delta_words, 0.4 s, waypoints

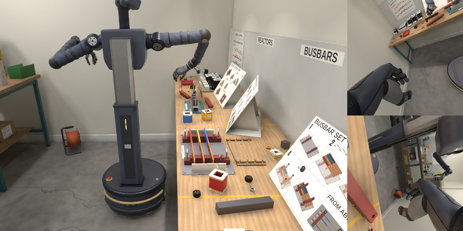R 34 476 2104, -31 81 49, -87 -4 -49, 25, tips 15 27 124, 21 67 125, 4 67 125, -13 67 121, -28 69 110. L -706 341 2176, 0 100 0, -85 0 -53, 24, tips 15 -27 124, 21 -66 125, 4 -66 125, -12 -67 121, -28 -69 109. Base. Camera 1464, 0 36 93, 100 1 0

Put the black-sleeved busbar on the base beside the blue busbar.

R right 117 down 1 near 20 tipnear 18 cw 12 tipright 12 open 1m500500500l500500500 L away 1 open 1t500500500i500500500r500499501l500500500 B500500500
